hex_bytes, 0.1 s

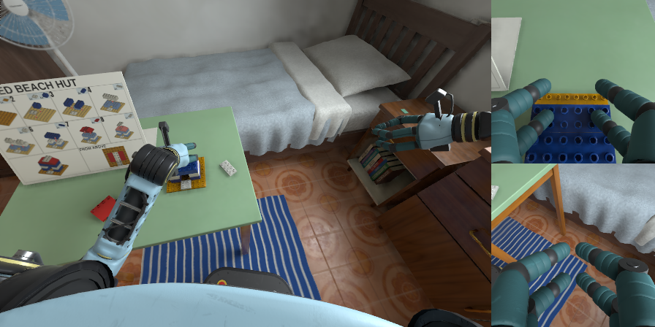R 368 358 352, -53 67 52, 70 0 71, 4, tips 19 -10 131, 19 10 131, -19 11 131, -19 -11 131. L -210 452 368, -13 69 71, 98 0 18, 43, tips 19 30 131, 19 -30 131, -19 -29 130, -19 28 130. Base. Camera 1262, 0 81 58, 100 0 0

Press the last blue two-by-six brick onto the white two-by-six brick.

80380580A800800800F538008008008008008008008008008008008008427FC7A68008008009BE800800800800800800800800800800800800800800800
